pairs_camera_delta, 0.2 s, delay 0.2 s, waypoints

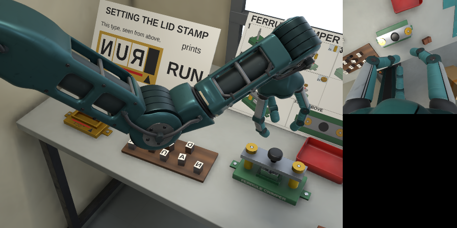R 227 15 810, 16 76 63, 14 61 -78, 36, tips 0 -8 147, 31 18 156, -31 18 156. Camera 779, -1 -75 -66

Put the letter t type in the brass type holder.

position x=+0 y=+0 z=+0 grip=-5 thumb thumb_x=+0 thumb_y=+24 thumb_z=-20 index index_x=-5 index_y=-2 index_z=-2 middle middle_x=+5 middle_y=-2 middle_z=-2
